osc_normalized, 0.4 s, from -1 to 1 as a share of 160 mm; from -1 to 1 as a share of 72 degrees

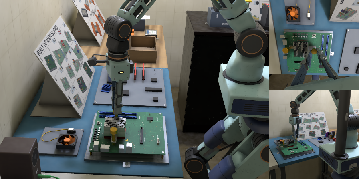R 481 189 99, 1 0 -100, 36 -93 0, 22. Base. Camera 344 1208 727, 7 -88 -48, -100 -9 3

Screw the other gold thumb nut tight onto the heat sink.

[0.000, 0.003, 0.000, 0.004, 0.004, -0.577, 0.75, 0.000, 0.000, 0.000]
